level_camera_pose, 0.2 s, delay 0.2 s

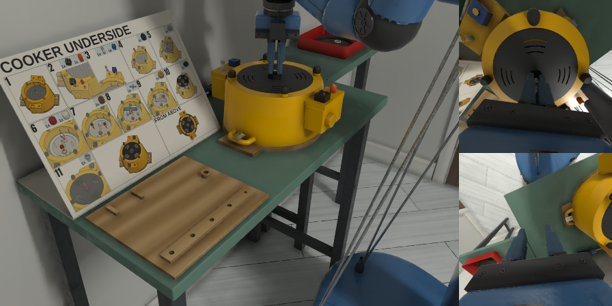R 313 337 1102, 0 100 0, -75 0 -66, 38. L 104 375 949, 0 100 0, 100 0 -9, 9. Base. Camera 520, 0 54 84, 100 0 0
R578584525500600500425500434038 L526594487500600500600500491009 B500500500

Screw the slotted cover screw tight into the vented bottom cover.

L526594487500600500588500453000
